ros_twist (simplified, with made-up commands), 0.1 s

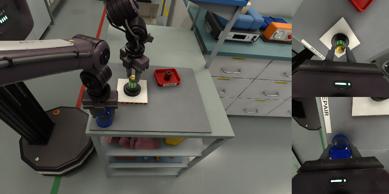R 428 -190 907, 0 0 -100, 100 9 0, 57. L 528 -31 960, 0 0 -100, 74 -67 0, 35. Base. Camera 530 -503 1436, 9 61 -79, 99 0 11

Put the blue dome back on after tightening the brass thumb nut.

right_twist: {linear: {x: 0.000, y: 0.000, z: 0.000}, angular: {x: 0.00, y: 0.00, z: 0.00}}
right_gripper: {position: 0.049}
left_twist: {linear: {x: 0.000, y: 0.000, z: 0.000}, angular: {x: 0.01, y: 0.01, z: 2.09}}
left_gripper: {position: 0.035}
cmd_vel: {linear: {x: 0.000, y: 0.000}, angular: {z: 0.00}}
